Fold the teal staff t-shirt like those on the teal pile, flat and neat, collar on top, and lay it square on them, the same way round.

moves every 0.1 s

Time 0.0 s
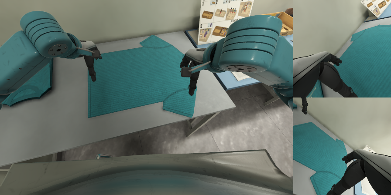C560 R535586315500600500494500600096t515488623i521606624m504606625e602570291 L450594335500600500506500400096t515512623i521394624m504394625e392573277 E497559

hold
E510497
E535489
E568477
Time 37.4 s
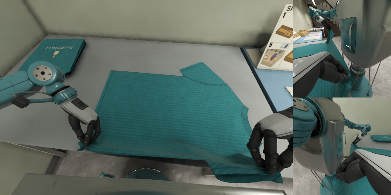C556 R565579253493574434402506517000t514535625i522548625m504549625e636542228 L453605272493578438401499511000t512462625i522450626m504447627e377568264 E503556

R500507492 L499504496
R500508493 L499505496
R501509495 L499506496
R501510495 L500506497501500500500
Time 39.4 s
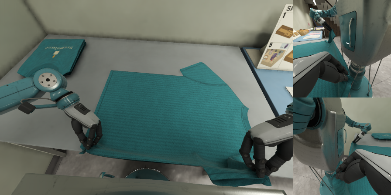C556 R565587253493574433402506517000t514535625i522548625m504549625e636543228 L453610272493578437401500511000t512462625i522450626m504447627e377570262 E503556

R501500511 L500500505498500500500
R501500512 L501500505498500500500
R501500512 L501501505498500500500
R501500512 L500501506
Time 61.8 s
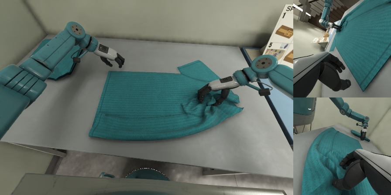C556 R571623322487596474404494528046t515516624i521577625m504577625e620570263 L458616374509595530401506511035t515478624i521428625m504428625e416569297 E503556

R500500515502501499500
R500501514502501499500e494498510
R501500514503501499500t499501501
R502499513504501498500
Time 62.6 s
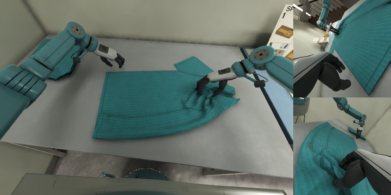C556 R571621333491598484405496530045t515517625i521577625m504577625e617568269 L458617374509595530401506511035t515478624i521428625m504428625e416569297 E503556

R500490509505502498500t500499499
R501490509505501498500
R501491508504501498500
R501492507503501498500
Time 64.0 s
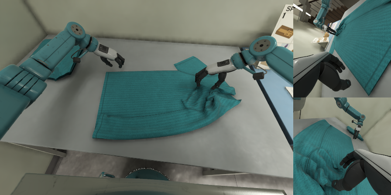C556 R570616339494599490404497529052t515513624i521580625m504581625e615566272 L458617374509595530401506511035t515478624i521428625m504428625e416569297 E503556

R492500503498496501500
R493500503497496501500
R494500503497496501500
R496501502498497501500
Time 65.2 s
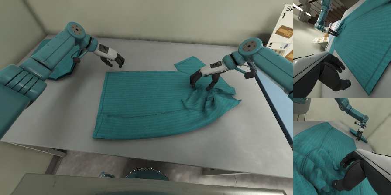C556 R565620341492599485403495522052t515513624i521580625m504581625e608569277 L458617374509595530401506511035t515478624i521428625m504428625e416569297 E503556

R500508500
hold
hold
hold
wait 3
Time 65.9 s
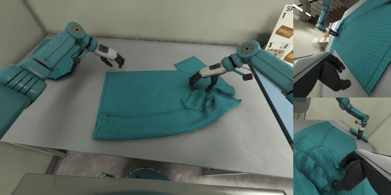C556 R566623341492599485403495522052t515513624i521580625m504581625e608570277 L458617374509595530401506511035t515478624i521428625m504428625e416569297 E503556

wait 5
Rt500503500i500498500m500498500
Rt500506500i500495500m500495500
hold
Rt500505500i500495500m500496500
Ri500496500m500496500
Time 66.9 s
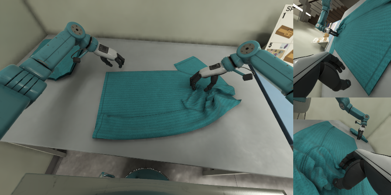C556 R566623341492599485403495522041t516519624i521575625m504576625e608570277 L458617374509595530401506511035t515478624i521428625m504428625e416569297 E503556

Rt500503500i500496500m500496500
Rt499503500i500496500m500496500
Rt499503500i500496500m500496500
Rt500503500i500496500m500496500
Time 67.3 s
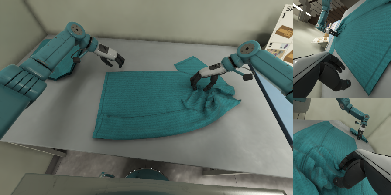C556 R566623341492599485403495522033t515522624i521570625m504571625e608570277 L458617374509595530401506511035t515478624i521428625m504428625e416569297 E503556

Rt500504500i500496500m500496500
Ri500497500m500496500
Rt500504500i500496500m500496500
Rt500504500m500496500
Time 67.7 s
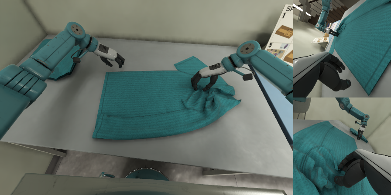C556 R566623341492599485403495522025t515526624i521565625m504566625e608570277 L458617374509595530401506511035t515478624i521428625m504428625e416569297 E503556

Rt500504500i500496500m500496500
Rt500504500i500496500m500496500
Rt500504500i500496500m500496500
Rt500504500i500496500m500496500
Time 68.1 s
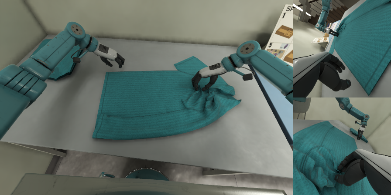C556 R565623341492599485403495522016t515530624i521561625m504561625e608570277 L458617374509595530401506511035t515478624i521428625m504428625e416569297 E503556

Rt500504500i500496500m500496500
Rt500504500i500496500m500496500
Rt500504500i500496500m500496500
Rt500504500i500496500m500495500
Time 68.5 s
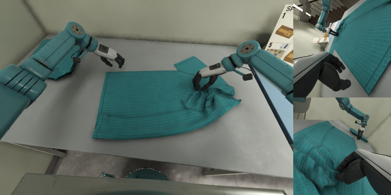C556 R565623341492599485403495522006t516535624i521556625m504556625e608570277 L458617374509595530401506511035t515478624i521428625m504428625e416569297 E503556

Rt500504500i500495500m500495500
Rt500505500i500495500m500495500
Rt499505500i500495500m500495500
Rt499506500i500494499m500494500
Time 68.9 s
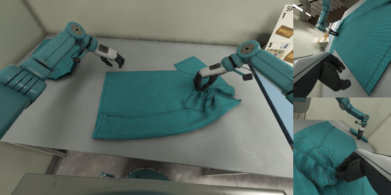C556 R565623341492599485403495522000t516537625i521553626m504552626e608570277 L458617374509595530401506511035t515478624i521428625m504428625e416569297 E503556

Rt500507499
Rt501517494i498489496m501494497
Rt503531486i497481491m501490493
Rt505541479i496474486m501486491
Ri497474486
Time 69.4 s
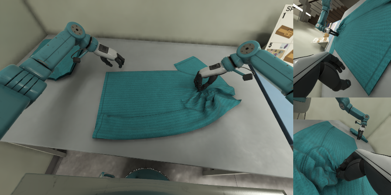C556 R565623341492599485403495522000t514540625i521547625m504550626e608570278 L458617374509595530401506511035t515478624i521428625m504428625e416569297 E503556

hold
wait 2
R500496499499500500500
R500491498498500499500
R501487497
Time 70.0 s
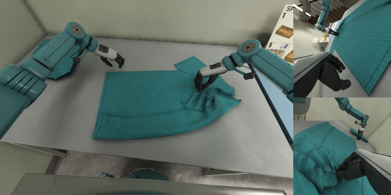C556 R566621340492598484402496522000t514540625i521547625m505550626e608569278 L458617374509595530401506511035t515478624i521428625m504428625e416569297 E503556

R501486496498499499500e505490500
R501485496498499499500
R500484495498500499500
R500484494498500499500
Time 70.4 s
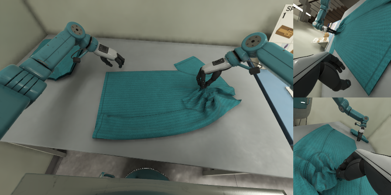C556 R566615338494598481402498521000t514540625i521547625m505550626e610565277 L458617374509595530401506511035t515478624i521428625m504428625e416569297 E503556

R501483493497500499500
R501483492497500499500
R501483492498500499500
R501484491497500499500
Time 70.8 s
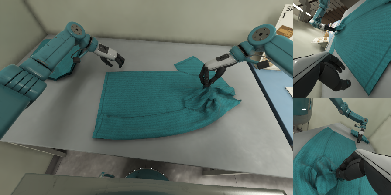C556 R566608335496597478402501521000t514540625i521547625m505550626e613563276 L458617374509595530401506511035t515478624i521428625m504428625e416569297 E503556

R501484489497499499500
R501483488497499499500
R501483487497500500500
R501483485497500500500
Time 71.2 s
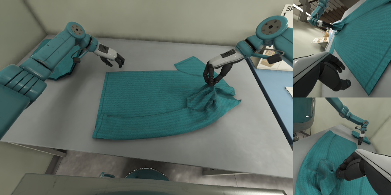C556 R567601330497596474402503521000t514540625i521547625m505550626e615560274 L458617374509595530401506511035t515478624i521428625m504428625e416569297 E503556

R501483483496500500500
R501483482496500501500
R501483481497500501500
R501484479497500500500
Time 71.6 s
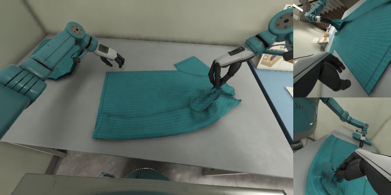C556 R567593322497595470402503520000t514540625i521547625m505550626e619558270 L458617374509595530401506511035t515478624i521428625m504428625e416569297 E503556

R500485479496500500500e511491487
R500487479496500501500
R500490478496500501500
R501493478496500501500
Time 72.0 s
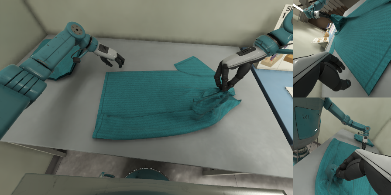C556 R567588314496594466402504520000t514540625i521547624m505550626e624555265 L458617374509595530401506511035t515478624i521428625m504428625e416569297 E503556

R501495479497500500500
R500496479496500500500
R500498479496500501500
R500499480496500501500
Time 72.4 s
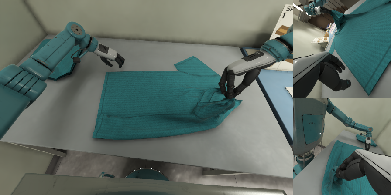C556 R568586304496592460402504520000t514540625i521547624m505550626e627554259 L458617374509595530401506511035t515478624i521428625m504428625e416569297 E503556

R499499480496500501500
R499498480496500501500
R500499480496500500500
R500499481496500500500
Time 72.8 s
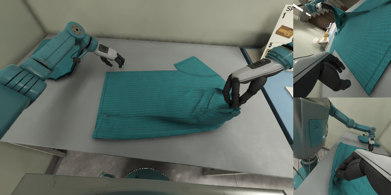C556 R567586295495589456402505520000t514540625i521547624m505550626e630553254 L458617374509595530401506511035t515478624i521428625m504428625e416569297 E503556

R500499481496500501500
R499499482497500501500
R499500483497500500500
R499500484497500500500
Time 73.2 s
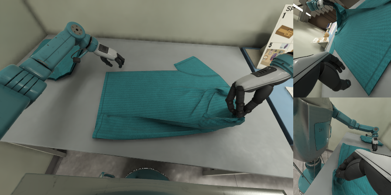C556 R567585288495588452402505520000t514540625i521547624m505550626e632552249 L458617374509595530401506511035t515478624i521428625m504428625e416569297 E503556

R500500484497500500500
R500500485497500501500
R499500486
R499500488498500500500
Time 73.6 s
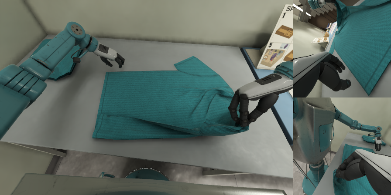C556 R567585280494585448402505520000t514540625i521546624m505550626e633551245 L458617374509595530401506511035t515478624i521428625m504428625e416569297 E503556

R499500490498500500500
R500500493
hold
hold
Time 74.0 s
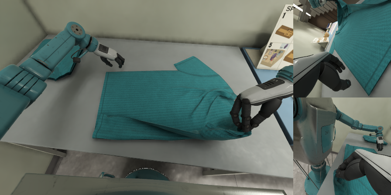C556 R567585277494585447402505520000t514540625i521546624m505550626e634550243 L458617374509595530401506511035t515478624i521428625m504428625e416569297 E503556

hold
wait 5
R500500498
R500501495499500500500
R499501493
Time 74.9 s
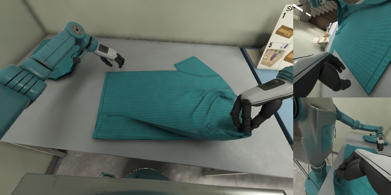C556 R567585277494584447402505519000t514540625i521546624m505550626e634550242 L458617374509595530401506511035t515478624i521428625m504428625e416569297 E503556

R499502492499500500500
R500502492499500500500
R500502491498500500500
R499502491
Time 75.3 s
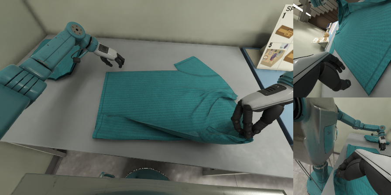C556 R567586273494584445402506519000t514540625i521546624m505550626e635549240 L458617374509595530401506511035t515478624i521428625m504428625e416569297 E503556

R499502490
R500502489498500500500
R500502489
R499503489498500501500
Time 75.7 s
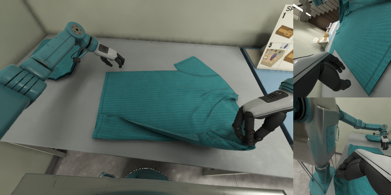C556 R566587269494582443402506519000t514540625i521546624m505550626e635548237 L458617374509595530401506511035t515478624i521428625m504428625e416569297 E503556

R499503488
R499503487498500500500
R499503487498500500500
R499503488498500500500
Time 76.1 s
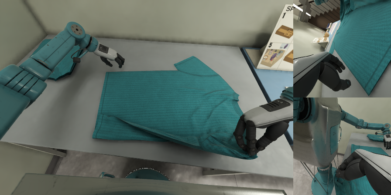C556 R566588263494581441402506519000t514540625i521546624m505550626e636546233 L458617374509595530401506511035t515478624i521428625m504428625e416569297 E503556

R500503488498500500500
R500503487498500500500
R500503487497500500500
R499503488497500501500
